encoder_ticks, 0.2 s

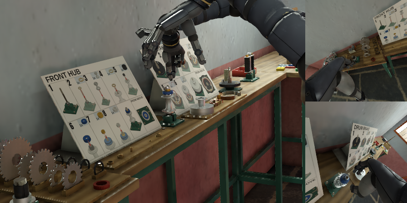R joints 116 43 -118 93 -98 106 -48, 551 -340 1034, 0 -1 -100, 0 -100 1, 36, tips 12 22 124, 24 71 125, 7 74 126, -10 42 59, -22 41 53. L joints 99 73 -58 113 85 -98 37, 465 354 1189, 0 0 -100, -100 0 0, 96, tips 15 12 123, 21 -106 124, 4 -106 125, -13 -107 122, -28 -104 102. Torso joints 668. Base. Camera 361 1483 1353, 14 -97 -22, -99 -13 -7
3373,2534,709,3108,932,3259,1504,36,12,22,124,24,71,125,7,74,126,-10,42,59,-22,41,53,3180,2881,1385,3329,3014,936,2467,96,15,12,123,21,-106,124,4,-106,125,-13,-107,122,-28,-104,102,668,0,0,2048

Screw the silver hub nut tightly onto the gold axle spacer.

3423,2583,720,3206,916,3260,1442,63,14,8,124,24,86,125,7,86,125,-10,41,64,-21,39,56,3181,2880,1385,3328,3014,935,2467,96,15,12,123,21,-106,124,4,-106,125,-13,-107,122,-28,-104,102,668,0,0,2048
